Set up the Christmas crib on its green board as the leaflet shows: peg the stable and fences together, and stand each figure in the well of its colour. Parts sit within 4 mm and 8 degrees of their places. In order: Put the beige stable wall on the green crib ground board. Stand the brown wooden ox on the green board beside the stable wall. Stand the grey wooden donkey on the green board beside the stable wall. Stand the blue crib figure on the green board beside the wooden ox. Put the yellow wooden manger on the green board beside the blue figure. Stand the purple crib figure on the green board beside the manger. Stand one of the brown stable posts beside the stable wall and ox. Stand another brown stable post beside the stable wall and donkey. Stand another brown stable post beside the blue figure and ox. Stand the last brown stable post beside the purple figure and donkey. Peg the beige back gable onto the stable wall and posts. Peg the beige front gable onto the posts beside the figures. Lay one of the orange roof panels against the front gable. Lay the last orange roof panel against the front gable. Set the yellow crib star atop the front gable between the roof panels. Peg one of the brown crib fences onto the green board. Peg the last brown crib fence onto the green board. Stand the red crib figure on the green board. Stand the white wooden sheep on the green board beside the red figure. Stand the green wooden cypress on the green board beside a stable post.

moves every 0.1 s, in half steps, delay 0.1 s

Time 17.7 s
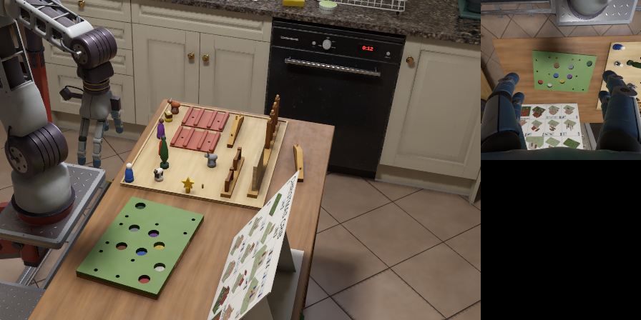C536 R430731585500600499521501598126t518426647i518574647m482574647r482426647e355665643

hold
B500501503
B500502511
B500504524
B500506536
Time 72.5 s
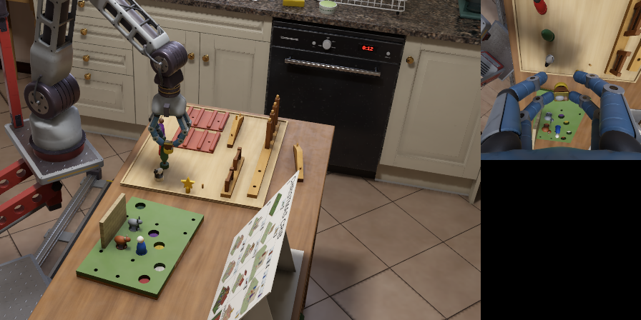C536 R466769644500600500597500476039t518472647i518527647m482520646r482481645e394664686

R508502383500594500500
R506502382499594502500
R505506379497594501500
R506510375497594501500
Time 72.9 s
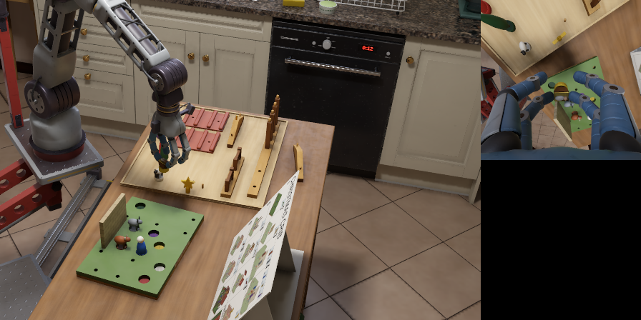C536 R467769620500600500562500421039t518472647i518527647m482520646r482481645e402668674

R507518369498594499500
R507532366498588499500
R504550369497582501500
R504576385499568502500
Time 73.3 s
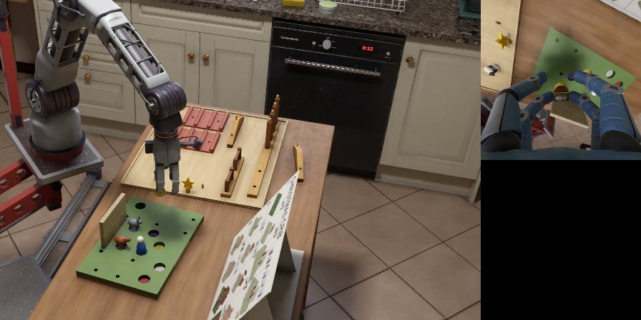C536 R468774594500600500503500400039t518472647i518527647m482520646r482481645e410678657

R504596409500552500500
R504596444498532499500
R502578473498518499500
R501550494
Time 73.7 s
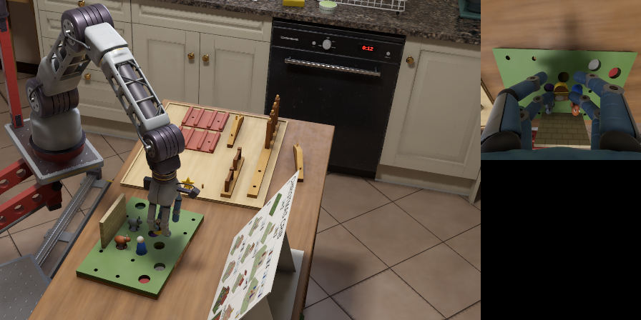C536 R468791577500600500471500404039t518472647i518527647m482520646r482481645e416688644

R501530498498502499500
R502512501
hold
hold
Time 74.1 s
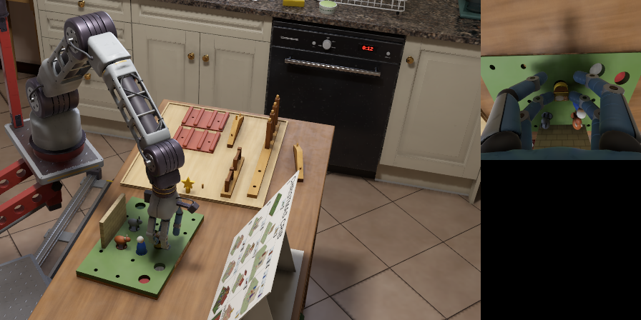C536 R468797577500600499469499405039t518472647i518527647m482520646r482481645e417689643

R499500502
hold
R500500500497500501500
R502502501
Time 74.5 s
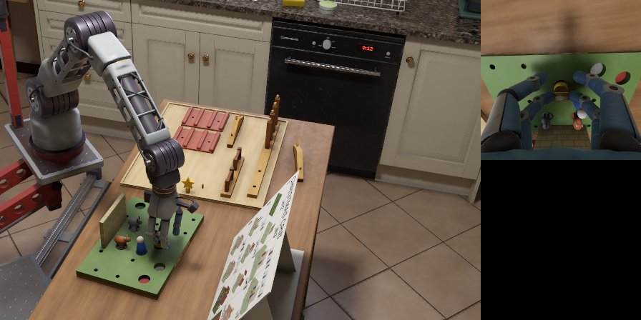C536 R468797577500600499469499405039t518472647i518527647m482520646r482481645e417689643

R501502503497500501500
R499504502497500501500
R499506502
R500510500
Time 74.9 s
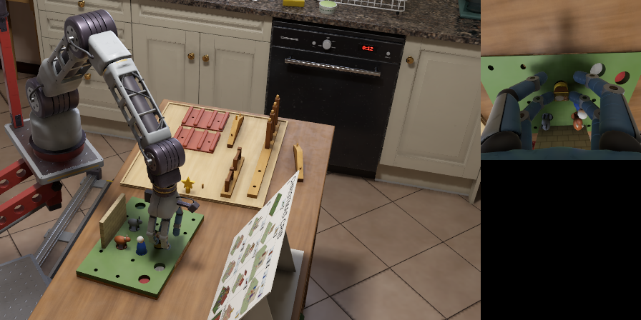C536 R468797577500600497469497405039t518472647i518527647m482520646r482481645e417689644

R500510500
R500510500
R500508500
R500508500
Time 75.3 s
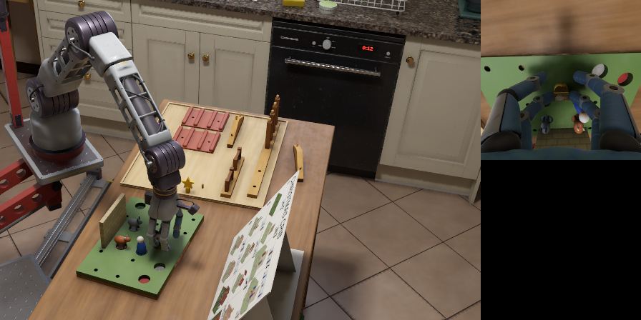C536 R468800577500600497469497405039t518472647i518527647m482520646r482481645e418690643

R500508500
R500510500
R500508500
hold
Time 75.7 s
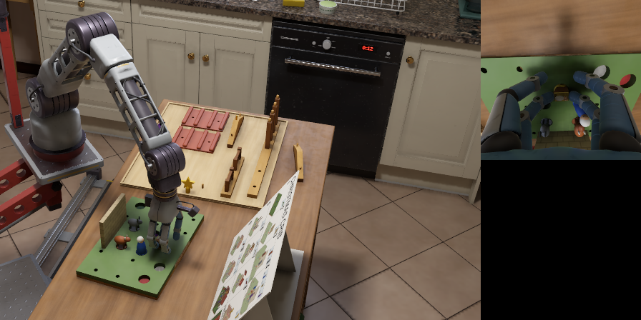C536 R468801577500600497469497405039t518472647i518527647m482520646r482481645e418690643

hold
Rm500496499r500504499
R500500500m500499500r500501500
Rm500501500r500499500
Rt500499500i500501500
R500500500t500498500i500502500m500501500r500499500
Rm500501500r500499500
Rt500497500i500503500m500503500r500497500
Rt500498500i500502500
Rt500500499i500501500m500505500r500495500
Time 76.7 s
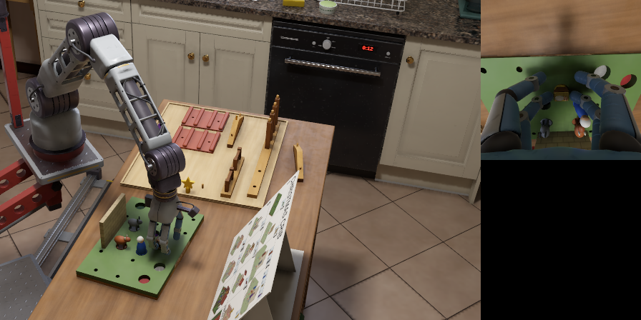C536 R468801577500600497469497405045t518469647i518530647m482523646r482477646e418690643

R500498500t500501500i500499500m500505501r500494501
R500490500
R499478502t500501500m500503500
R500450507m500502500r500498500
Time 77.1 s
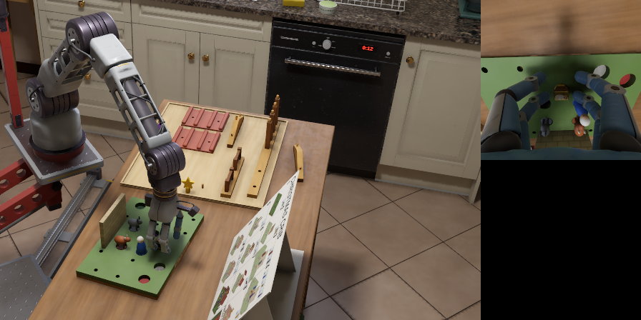C536 R468799578500600497469497405044t518470647i518530647m482528647r482472647e417689644

R500422519
R497406552
R494408587
R493426620
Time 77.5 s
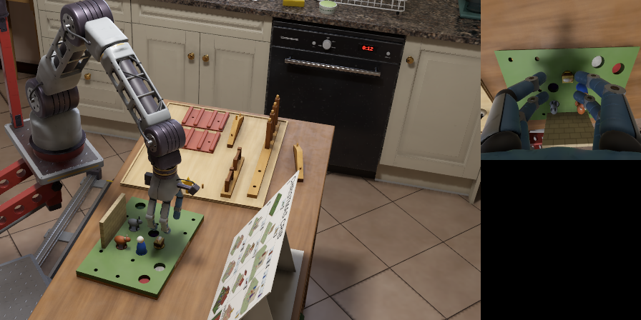C536 R468782587500600497469497405043t518471647i518529647m482529647r482471646e412680654

R492450636
R490472644
R489484645503498499500
R490492648
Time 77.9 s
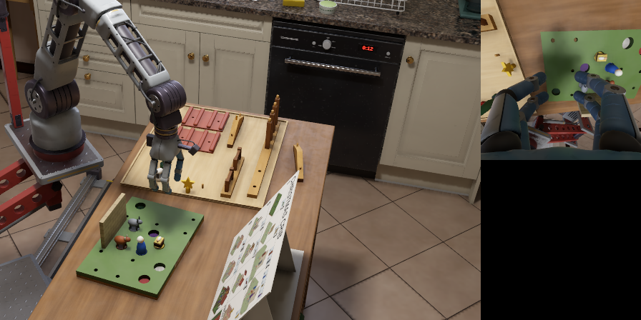C536 R466775615500600496469497405043t518471647i518529647m482529647r482471646e403669673

R490498648
R488500647503500502500
R488500647
R488500647
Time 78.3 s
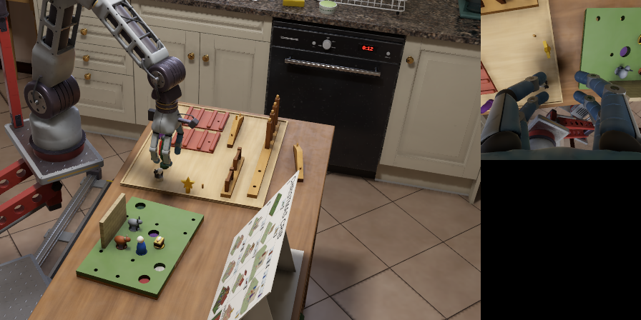C536 R464775645500600497470497405043t518471647i518529647m482529647r482471646e394664687

R488500647503498499500
R486500646
R485500645
R483502647
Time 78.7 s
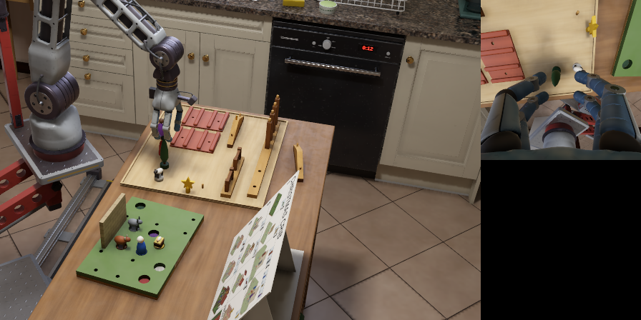C536 R462775675500600498471498404043t518471647i518529647m482529647r482471646e384661697

R483508647
R484520642504500500500
R484534631
R487548598
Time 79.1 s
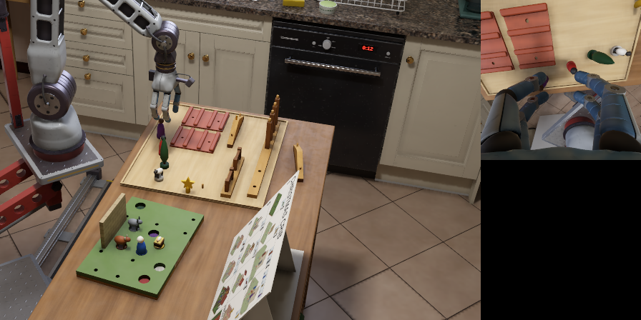C536 R459778703501600499471499404043t518471647i518529647m482529647r482471646e381661701

R493554561
R500544528
R501528510
hold
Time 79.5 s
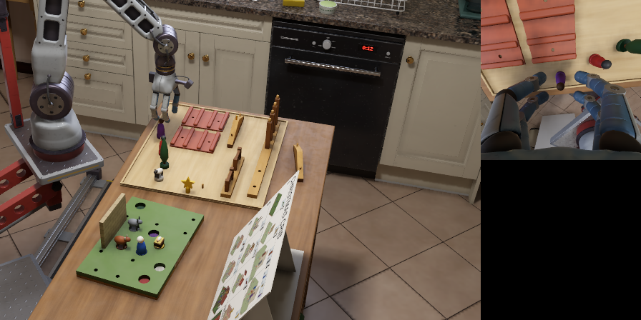C536 R458787711500600499471500404043t518471647i518529647m482529647r482471646e387662702

R500504500
hold
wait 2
R500510500t500504500i500497500m500497500r500503500
R500522500t500503499i500496499m500496499
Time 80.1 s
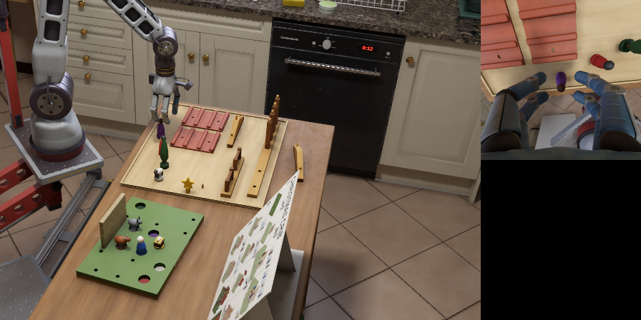C536 R458787711501600500471500404043t518471647i518529647m482529647r482471646e388662702

R500540500t500507499i500490498m500489498r500510498
R500550500t500502500i500498500m500498500r500502500
R500550500t500503500i500497500m500497500r500504500
R498542499t500499501i500503501m500503501r500498501
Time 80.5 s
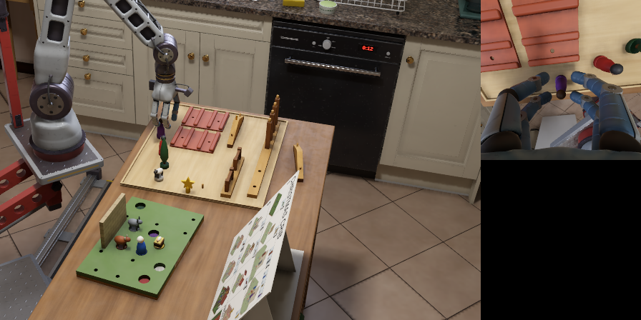C536 R458796711500600500471500404031t518476646i518523646m482523646r482477646e396663703

R500530500
R500520500
hold
Rr500499500
